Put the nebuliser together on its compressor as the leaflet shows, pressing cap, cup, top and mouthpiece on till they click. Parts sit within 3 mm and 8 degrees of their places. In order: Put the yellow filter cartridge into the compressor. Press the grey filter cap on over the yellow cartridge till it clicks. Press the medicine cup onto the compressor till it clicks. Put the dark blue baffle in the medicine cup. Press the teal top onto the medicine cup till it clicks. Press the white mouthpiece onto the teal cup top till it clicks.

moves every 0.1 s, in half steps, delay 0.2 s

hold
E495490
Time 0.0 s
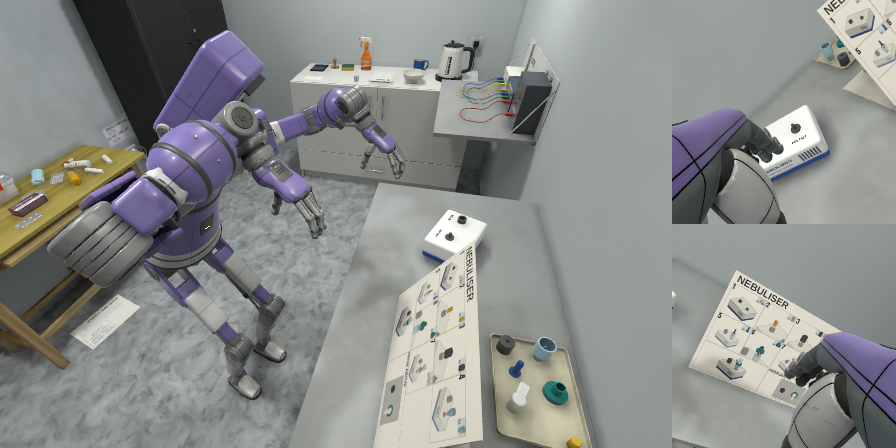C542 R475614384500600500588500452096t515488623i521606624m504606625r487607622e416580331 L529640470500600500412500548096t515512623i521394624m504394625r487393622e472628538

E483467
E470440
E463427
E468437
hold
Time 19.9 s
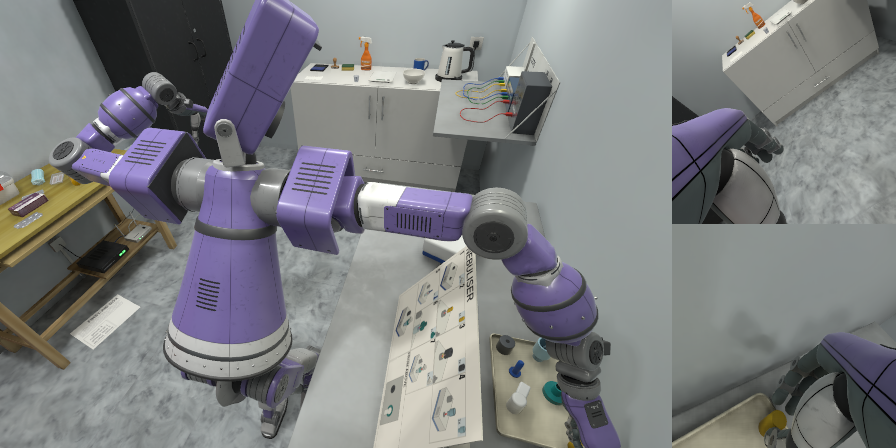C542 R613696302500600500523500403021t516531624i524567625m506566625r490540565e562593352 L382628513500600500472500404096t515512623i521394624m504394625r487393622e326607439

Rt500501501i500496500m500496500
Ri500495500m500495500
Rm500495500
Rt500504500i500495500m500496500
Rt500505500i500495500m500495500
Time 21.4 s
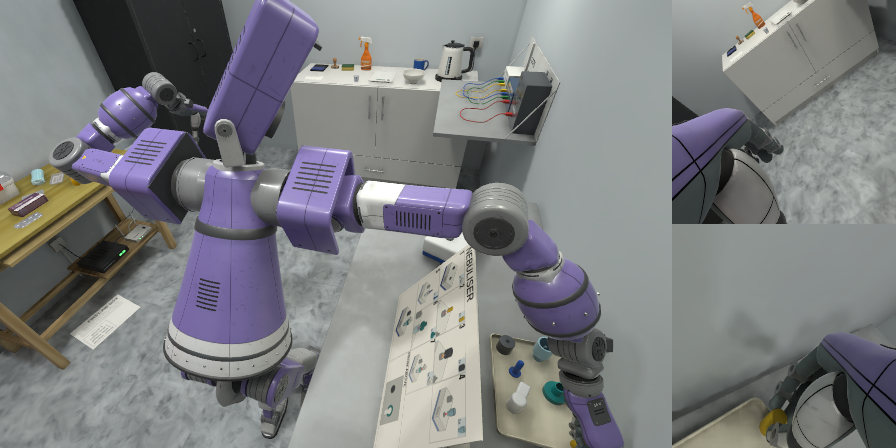C542 R613690303500600500523499403010t515535624i524560626m506558625r490540561e560586351 L382628513500600500472500404096t515512623i521394624m504394625r487393622e326607439

R493450595500494500500t501516495i499490497m500494497
R492460600502494500500t502518494i498489496m499493497r500501498
R493462607502492502500m499492496r500501498
R493466607502492502500
R492466609502494500500r500501499
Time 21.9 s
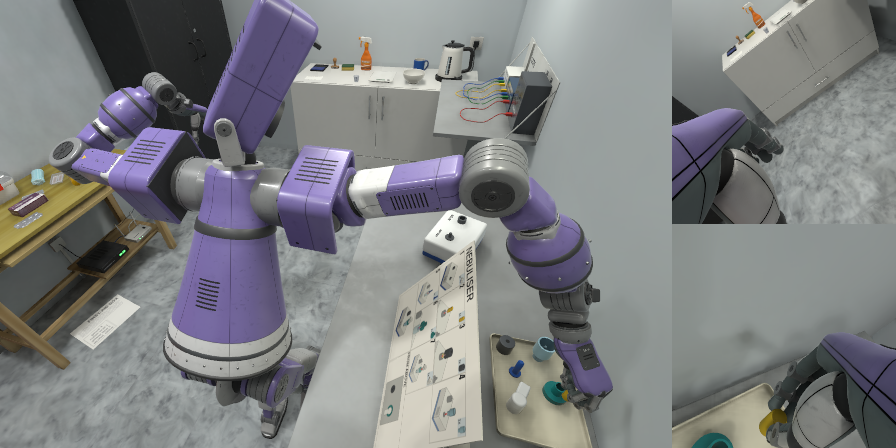C542 R612676325501600499528499404009t515535624i524560626m506558625r490542558e556570358 L382628513500600500472500404096t515512623i521394624m504394625r487393622e326607439

R492468611502494500500
R492468611500492500500e490476518
R492468611500492502500
R492468611502492500500
R492472611502490500500
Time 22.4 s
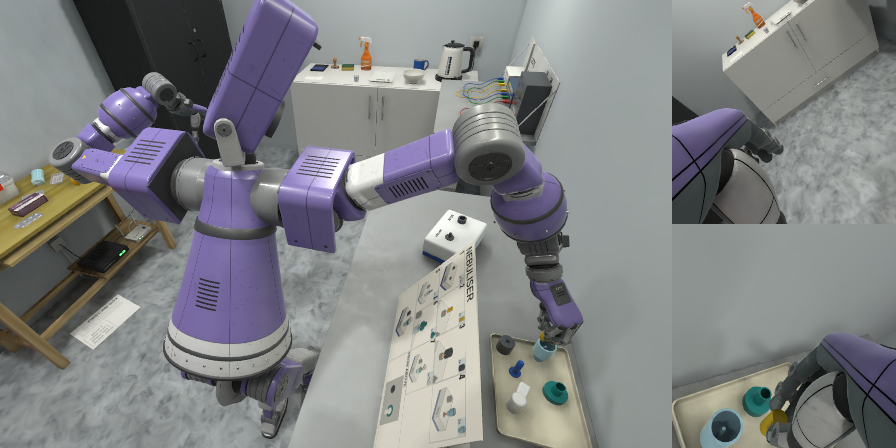C542 R610667353501600499534499406009t515535624i524560626m505557625r490543556e554562364 L382628513500600500472500404096t515512623i521394624m504394625r487393622e326607439

R490476610502488500500
R490480612502486502500
R490486612500482502500
R489492614500478500500
R488496612502476500500
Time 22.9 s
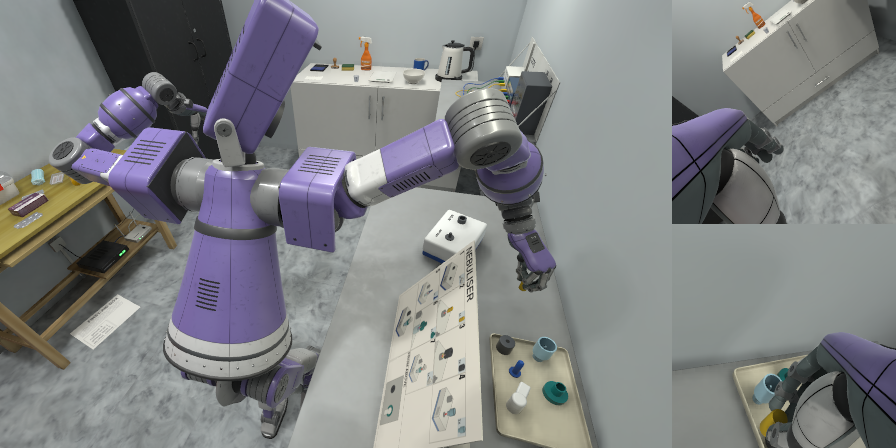C542 R607661383500600500544500410009t515535624i524560626m505557625r490543556e555561372 L382628513500600500472500404096t515512623i521394624m504394625r487393622e326607439

R487500614502474500500
R485506615502470500500m500494497
R485512613502466500500
R483518613502464500500
R483522613500462500500
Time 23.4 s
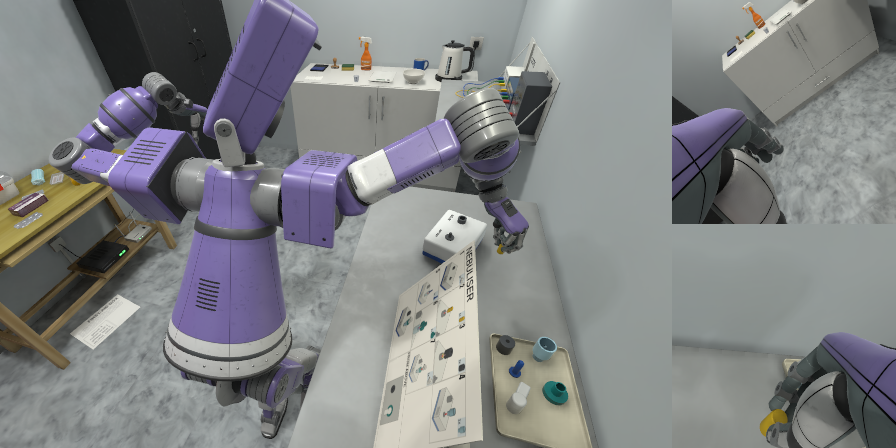C542 R604661412500600500564499423009t515535624i524560626m505557625r490543556e558565383 L382628513500600500472500404096t515512623i521394624m504394625r487393622e326607439

R484522609500462500500
R485522607502462500500
R483522603502462500500
R485522593502466500500
R487520583502470500500
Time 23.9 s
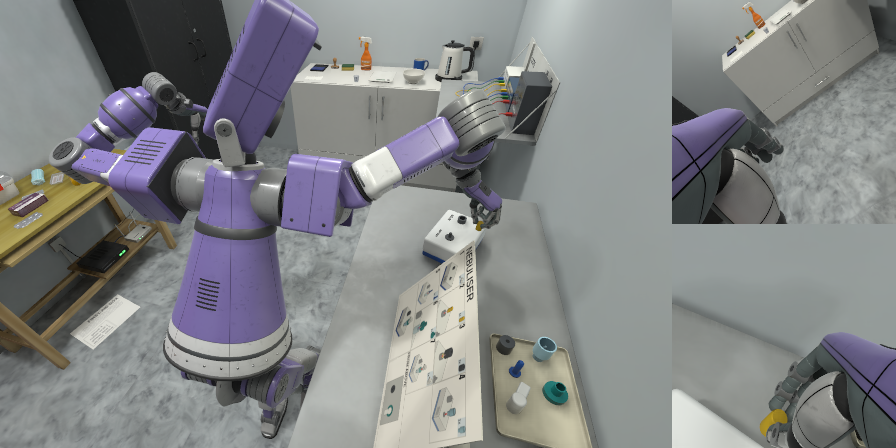C542 R599666440500600499586500448009t515535624i524560626m506558625r490543556e559571400 L382628513500600500472500404096t515512623i521394624m504394625r487393622e326607439

R492518562502478500500
R494516540502484498500
R498510520
hold
R500500500
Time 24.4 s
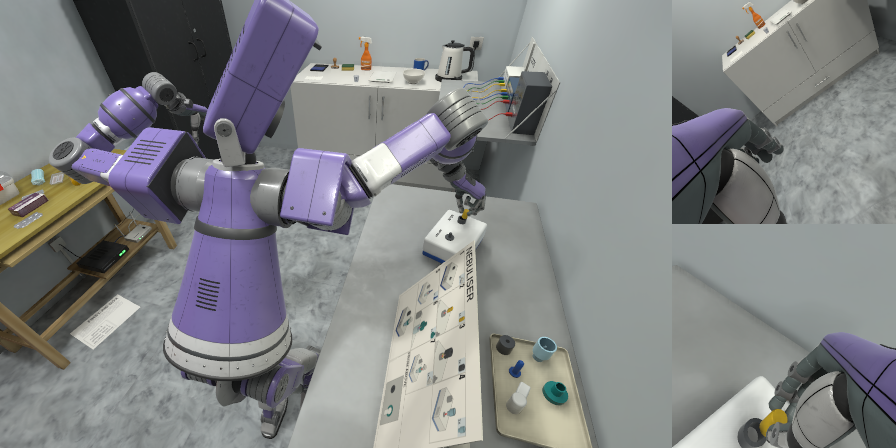C542 R597671457500600500595499468009t515535624i524560626m506558625r490543556e557574410 L382628513500600500472500404096t515512623i521394624m504394625r487393622e326607439

hold
hold
R496502499503500496500
R494506499507500493500e503502495
R496508499e508510491
R498512500503500496500e509516494
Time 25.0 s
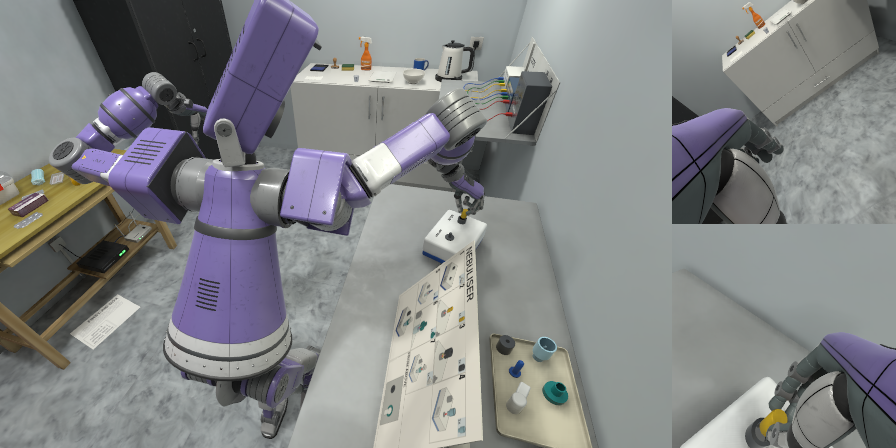C542 R596672457502600501595498468009t515535624i524560626m506558625r490543556e557574410 L382628513500600500472500404096t515512623i521394624m504394625r487393622e326607439

R500514500
R500516500
R500518500
R500520498t502514495i499492497m500495498
R500514498t501505499i500497499m500498500
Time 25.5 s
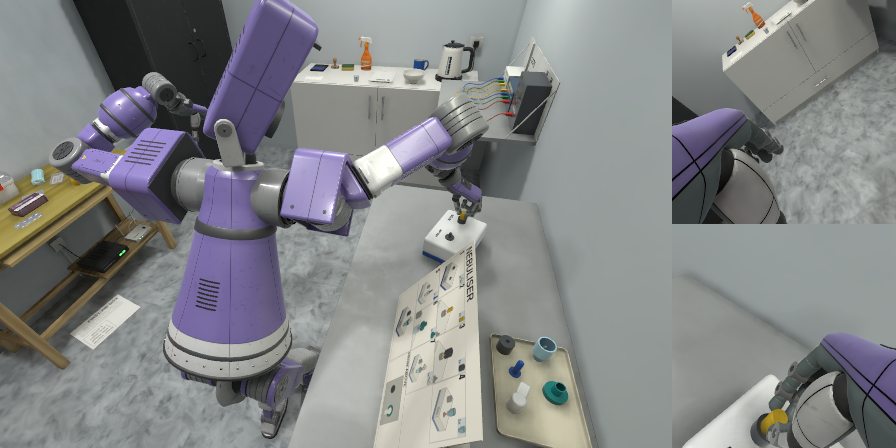C542 R596674457505600504595497468009t515535624i524560626m506558624r490543556e558577409 L382628513500600500472500404096t515512623i521394624m504394625r487393622e326607439

R500508498t500499500i500501500m500501500
R500504498t500498500i499501500
R500502500t500498500i499502500m500502500
R500496500t500498500i500502500m500503500
R500492500t500495500i500505500m500507500r500499501
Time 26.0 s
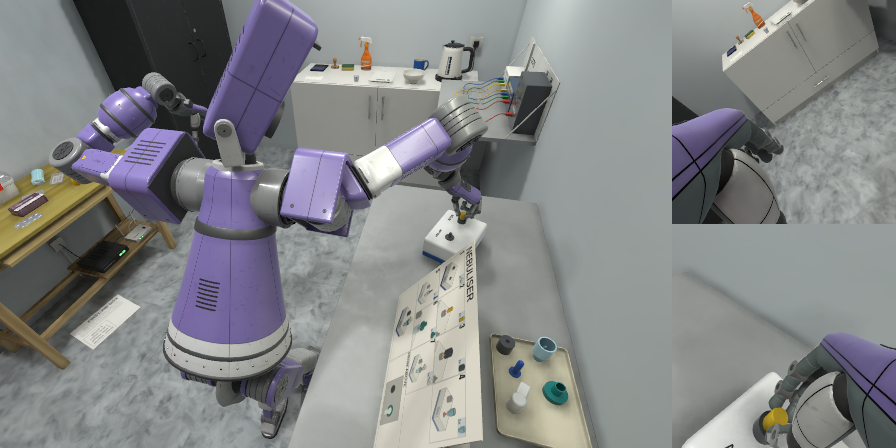C542 R596675457505600504595497468012t515533624i524562626m506558624r490543556e558577409 L382628513500600500472500404096t515512623i521394624m504394625r487393622e326607440

R500486500r500499505
R500484500t500504500i500496500m501498501r500498510
R500482500m501497501
R502482500500500502500i500493500m501496501
R504488499495500505500t500505500i500493500m500495500
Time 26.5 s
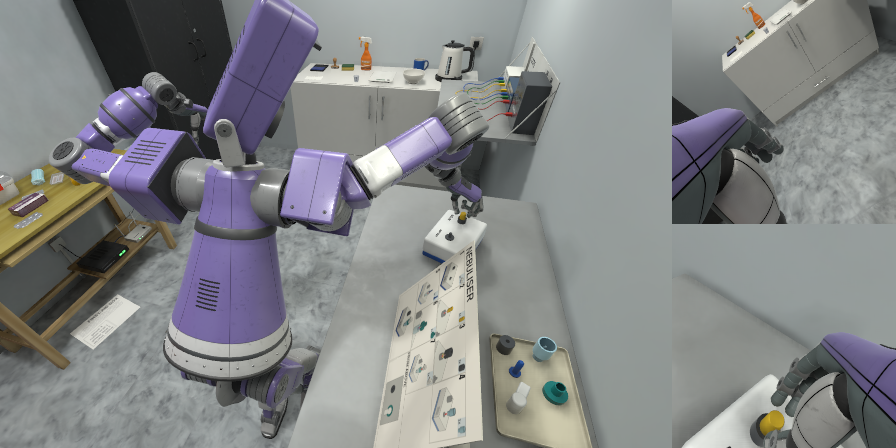C542 R596673457504600504595497468017t515531624i524564626m506563625r490541563e558575408 L382628513500600500472500404096t515512623i521394624m504394625r487393622e326607439

R506494499492500509500t500505500i500494500m500495500
Ri500493500m500494500
R502500502t500505500i500494499m500494500
R500504500t500505500m500494500
R500506500t500502499i500497499m500498499
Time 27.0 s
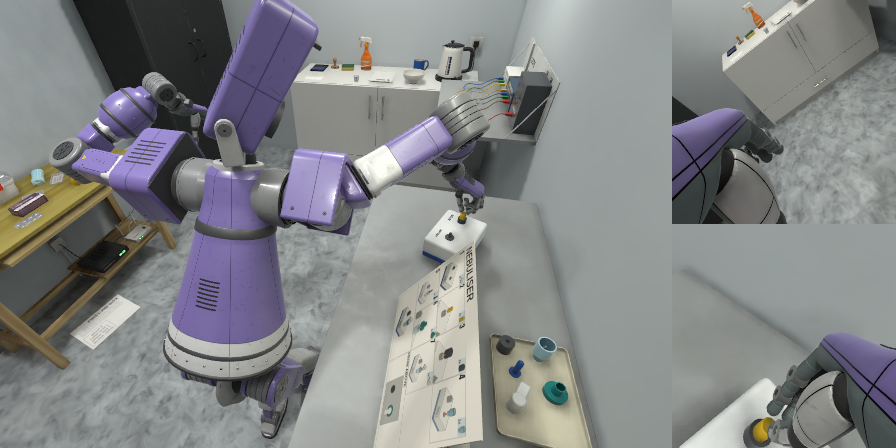C542 R597670457500600500595500468001t515538625i524554626m507555626r490540566e558575408 L382628513500600500472500404096t515512623i521394624m504394625r487393622e326607439

R500512500t501508497i499496499m499496498r500500499
R500516500t502514494i498493497m499494496r500500497
R498520500t502518493i497491497m499491496
R498526498t502516494i497490496m500493496r500500497
R499530496t501509497i498493498m500496498r500500497
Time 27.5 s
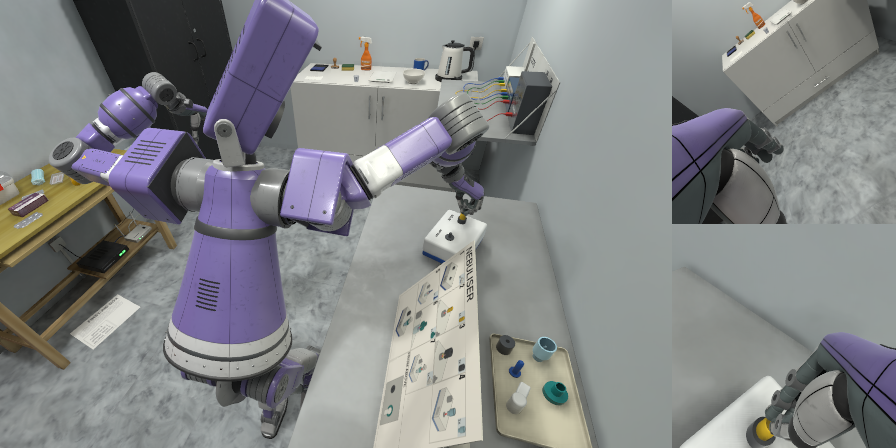C542 R597672457501600500595500468000t515543623i524550625m506551624r490541564e558576409 L382628513500600500472500404096t515512623i521394624m504394625r487393622e326607439

R499532496t501510496i498493497
R499532496t501511496i498494497m499496498r500500497
R499526496t502512496m499495498r500500497
R501518496t502512495i497491496m499494497
R503508496t502513494i497490496m500493497r500501498
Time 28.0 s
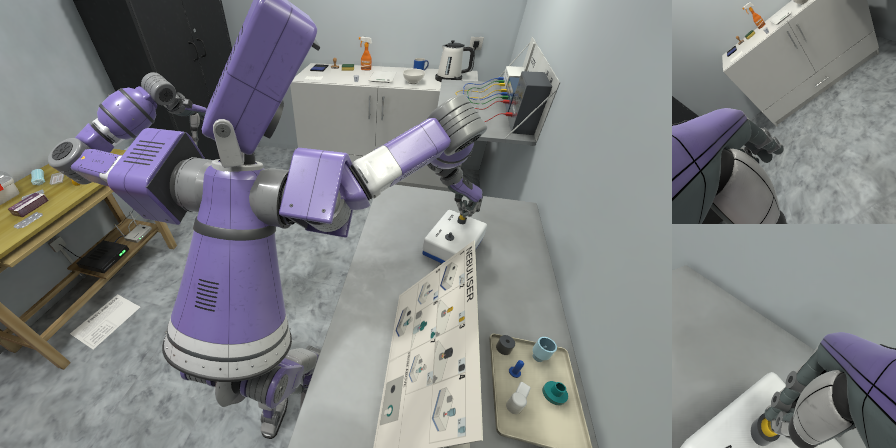C542 R596674458501600501595499468000t515545623i524550625m506551624r490541560e558577410 L381628512500600500472500404096t515512623i521394624m504394625r487393622e326607439

R503500496t502514494i497489496
R503490496t502514494r500501499
R502482498t501509496i498495498m499497498r500500501
R502478500t500498500i498503500m499503500r500499505
R500486502t500491501i498509500m500508501r500500507
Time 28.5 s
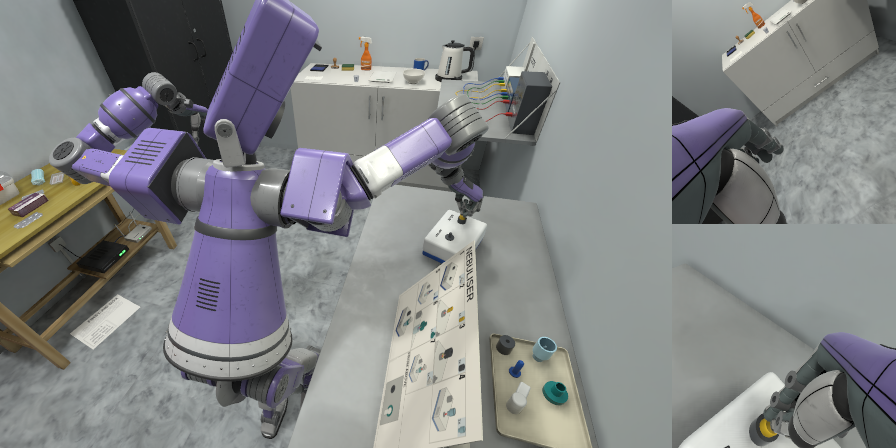C542 R597673457500600500595500468000t515544623i525548625m507550624r490542558e558576409 L382628513500600500472500404096t515512623i521394624m504394625r487393622e326607440

Rt500491501i499509500m500508501r500499506
Rr500499504
Rt500497501r500499502
R501500496t500497500i500503500m500503500
R501498484500508500500t500492500i500508500m500508500
